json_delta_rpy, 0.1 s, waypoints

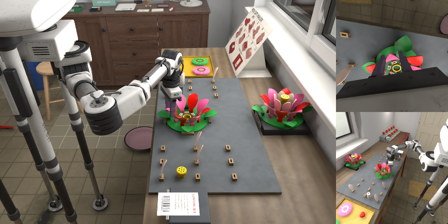R 591 -7 83, -4 -2 -100, -38 92 -1, 36. Base. Camera 628 -945 733, -4 82 -57, 100 3 -3

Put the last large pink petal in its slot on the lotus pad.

{"arm": {"position": {"x": 0.2, "y": -0.1, "z": -0.6}, "grip": 0.45}, "base": {"forward": 0.1, "left": 0.5, "turn_left": 0.0}}
